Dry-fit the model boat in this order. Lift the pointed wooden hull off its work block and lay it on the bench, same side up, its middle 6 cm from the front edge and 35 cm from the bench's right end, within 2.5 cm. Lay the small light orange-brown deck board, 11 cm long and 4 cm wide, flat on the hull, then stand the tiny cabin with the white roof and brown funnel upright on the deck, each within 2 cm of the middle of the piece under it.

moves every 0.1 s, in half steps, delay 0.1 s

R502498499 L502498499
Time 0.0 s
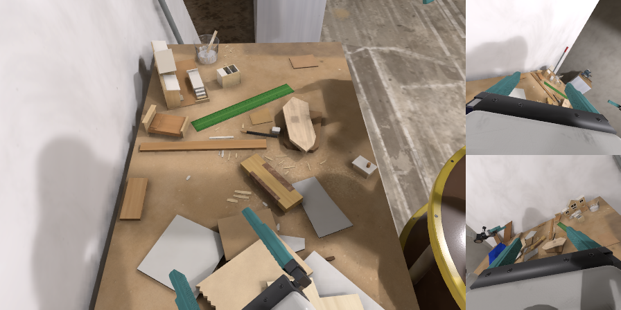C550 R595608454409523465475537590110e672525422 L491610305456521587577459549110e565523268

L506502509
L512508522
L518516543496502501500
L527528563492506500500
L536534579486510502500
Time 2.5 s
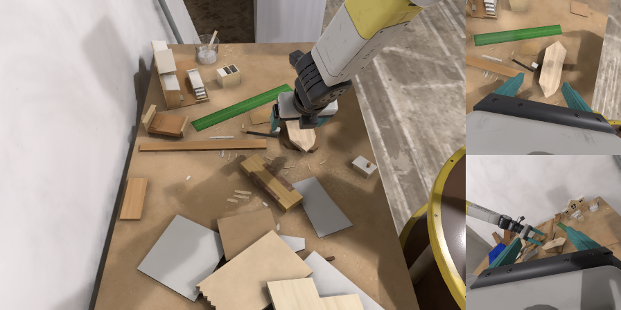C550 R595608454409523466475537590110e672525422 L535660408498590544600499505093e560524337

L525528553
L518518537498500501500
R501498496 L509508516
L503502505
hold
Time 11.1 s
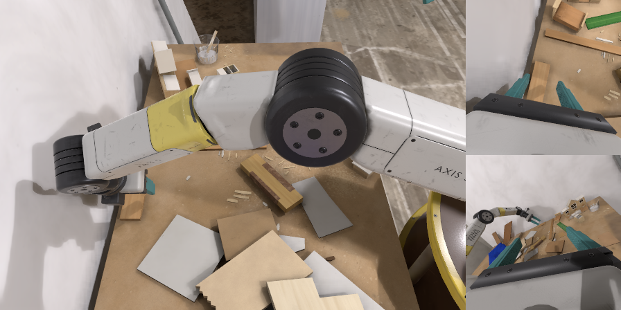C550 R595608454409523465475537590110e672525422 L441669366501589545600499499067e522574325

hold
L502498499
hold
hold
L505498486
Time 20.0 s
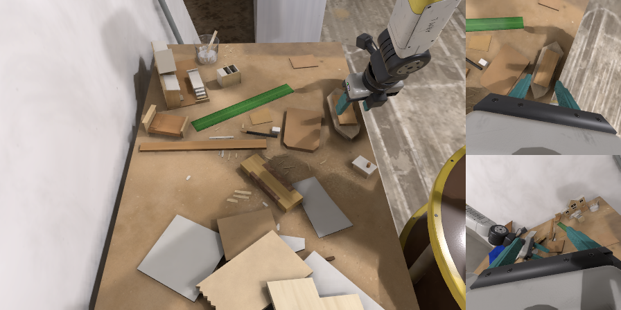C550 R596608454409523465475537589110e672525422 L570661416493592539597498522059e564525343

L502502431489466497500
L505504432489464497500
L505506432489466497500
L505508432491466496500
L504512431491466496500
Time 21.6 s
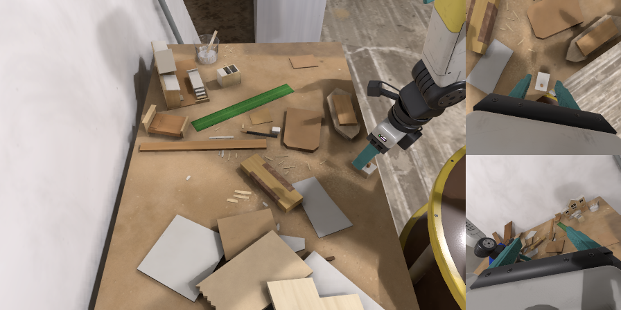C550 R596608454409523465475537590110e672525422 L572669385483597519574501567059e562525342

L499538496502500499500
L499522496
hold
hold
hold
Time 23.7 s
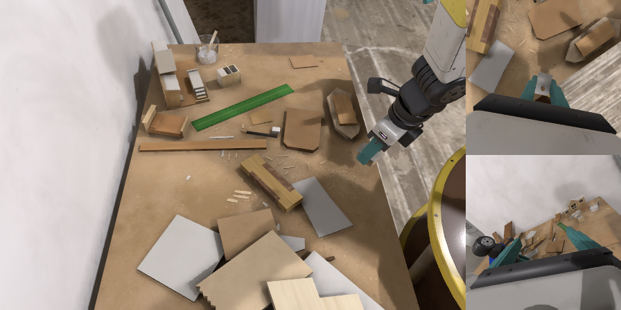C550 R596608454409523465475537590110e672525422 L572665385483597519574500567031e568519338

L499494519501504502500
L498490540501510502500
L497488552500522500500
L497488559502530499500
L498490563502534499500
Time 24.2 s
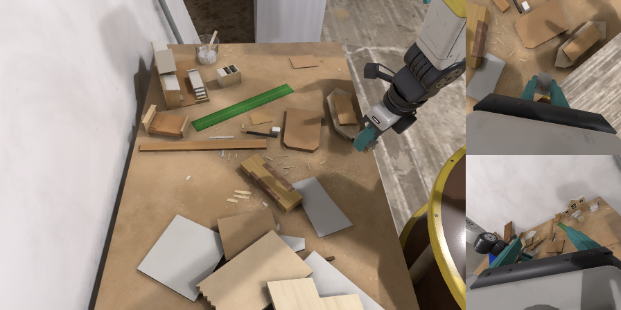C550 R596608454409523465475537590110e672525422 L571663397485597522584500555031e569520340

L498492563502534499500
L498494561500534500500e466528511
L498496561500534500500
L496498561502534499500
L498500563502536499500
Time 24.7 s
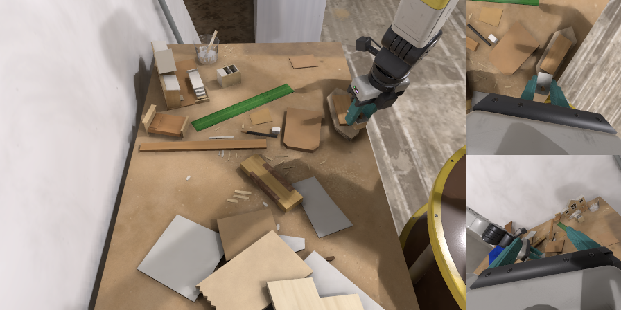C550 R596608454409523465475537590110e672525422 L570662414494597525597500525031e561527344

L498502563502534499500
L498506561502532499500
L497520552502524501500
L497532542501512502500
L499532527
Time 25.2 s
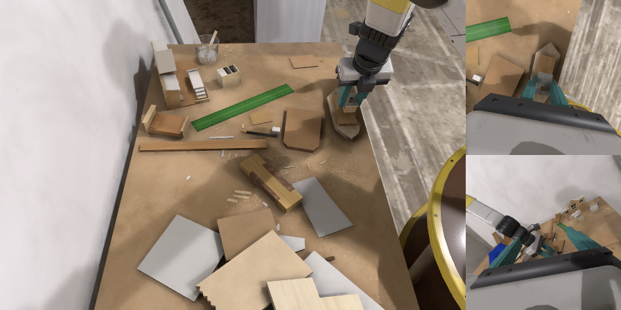C550 R596608454409523465475537590110e672525422 L570666430500597526600500501031e552540351

L499522511500502500524
L500510500
hold
hold
hold
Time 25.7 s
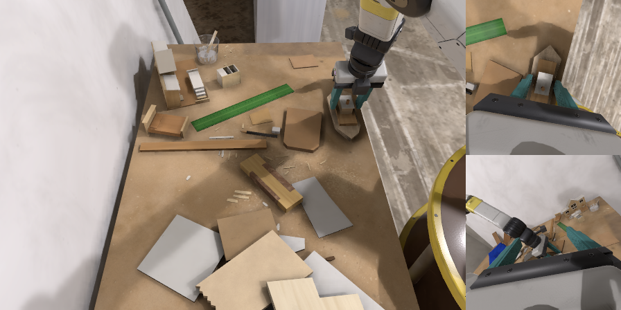C550 R596608454409523465475537590110e672525422 L570670432500597525600500500055e551542354

hold
L499480498
L501458498
L500434494
L500416492
L501406487
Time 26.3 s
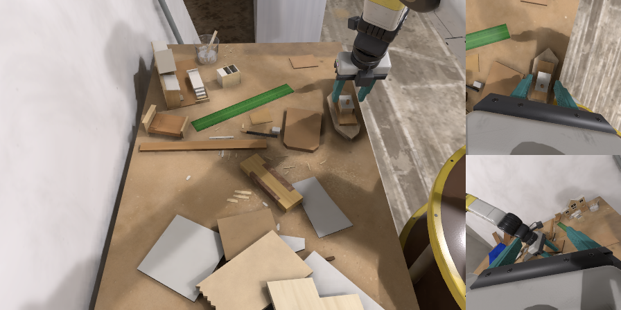C550 R596608454409523465475537589110e672525422 L569659432500597526600500500055e552536346

L502406483
L502420483
L501442487
L500468494
hold
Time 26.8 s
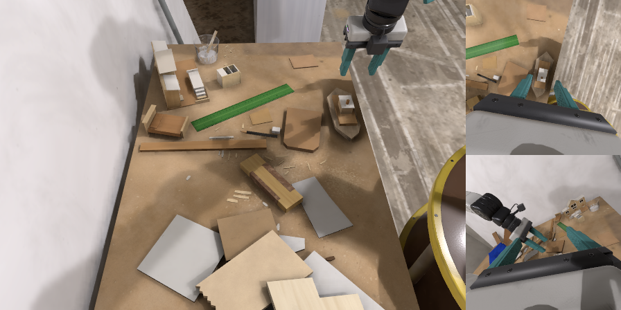C550 R596608454409523465475537589110e672525422 L570638428500597526600500500055e555528336

hold
hold
hold
hold
hold
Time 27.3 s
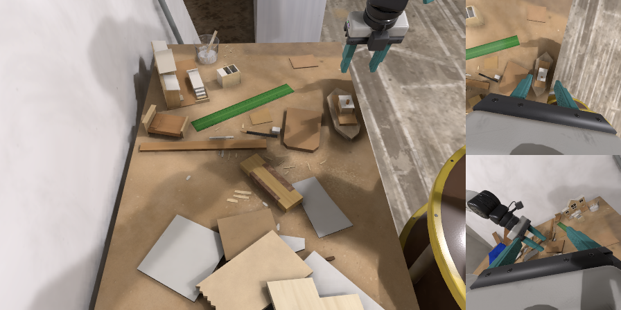C550 R596608454409523465475537590110e672525422 L570638428500597526600500500055e555528336

hold
hold
hold
hold
hold
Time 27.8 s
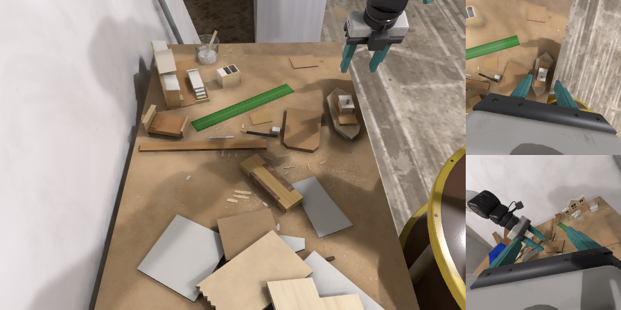C550 R596608454409523465475537590110e672525422 L570638428500597526600500500055e555528336

done
